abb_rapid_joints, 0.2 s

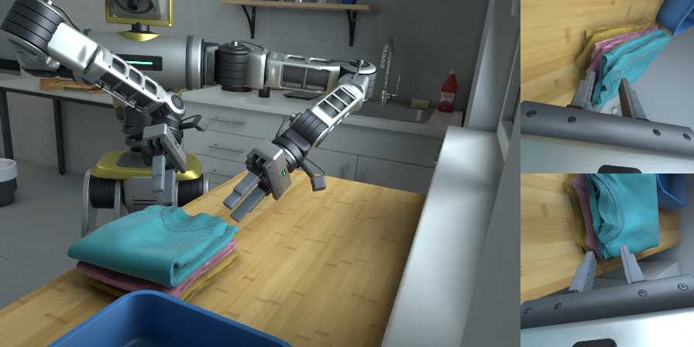R joints 106 -14 -116 114 -130 91 64, 371 90 81, 79 5 -61, 59 -32 74, 36. L joints 80 81 -97 117 -67 28 -113, 440 223 81, 45 -66 -60, 57 -30 76, 36. Torso joints 425. Base. Camera 1165 185 386, -94 10 -31, 9 99 6
T_ROB_R: MoveAbsJ [105.8,-14.1,-115.5,114.4,-130.1,90.6,64.3], vmax, fine, tool0;
T_ROB_R: g_MoveTo 36.0;
T_ROB_L: MoveAbsJ [79.8,81.3,-96.7,117.5,-67.4,28.0,-112.5], vmax, fine, tool0;
T_ROB_L: g_MoveTo 36.4;
Set_torso [425.3];
Set_base [0.0,0.0,0.0];

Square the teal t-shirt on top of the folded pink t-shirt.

T_ROB_R: MoveAbsJ [106.3,-11.3,-112.4,117.0,-128.4,89.1,64.0], vmax, fine, tool0;
T_ROB_L: MoveAbsJ [82.8,82.0,-96.0,118.5,-71.4,34.3,-105.2], vmax, fine, tool0;
